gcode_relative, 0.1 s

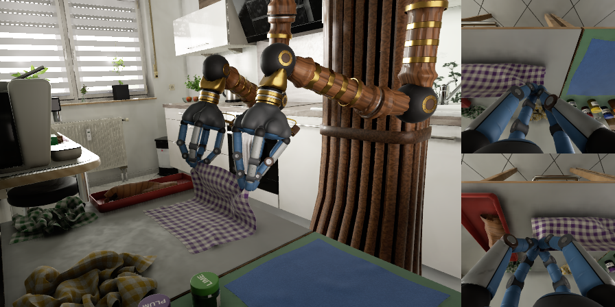R 564 -155 879, 34 0 -94, 67 71 24, 5, tips 0 -13 176, 13 0 175, -1 12 175, -8 -1 173. L 565 96 878, 34 0 -94, -66 71 -24, 0, tips 0 7 182, 12 0 182, 1 -12 184, -13 2 182. Base. Camera 1007 630 1100, -58 -79 -22, -80 60 -5

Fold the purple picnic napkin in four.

T1 G91 G1 X9.6 Y-0.6 Z0.0 A0.0 B1.9 C0.2 S0.0
T2 G91 G1 X9.5 Y0.1 Z0.2 A0.1 B1.9 C0.0 S0.0
